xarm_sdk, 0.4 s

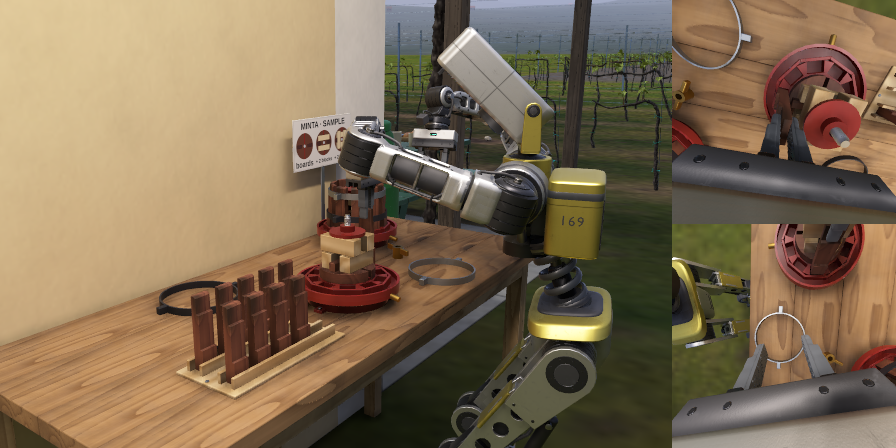R 300 -195 272, 1 32 -95, 100 0 1, 48. L 420 -23 202, 0 0 -100, 27 96 0, 11. Base. Camera -100 1476 598, 36 -90 -26, -93 -37 -1
right.set_servo_cartesian([299.7, -194.8, 272.0, 179.6, -18.5, 90.1])
right.set_gripper_position(373)
left.set_servo_cartesian([419.8, -23.3, 202.3, -179.8, -0.1, 164.5])
left.set_gripper_position(85)
base.move(0.0, 0.0, 0.0)

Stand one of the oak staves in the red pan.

right.set_servo_cartesian([299.6, -194.8, 272.0, 179.6, -18.4, 90.1])
left.set_servo_cartesian([420.1, -21.1, 181.3, -179.8, -0.2, 164.5])
left.set_gripper_position(0)
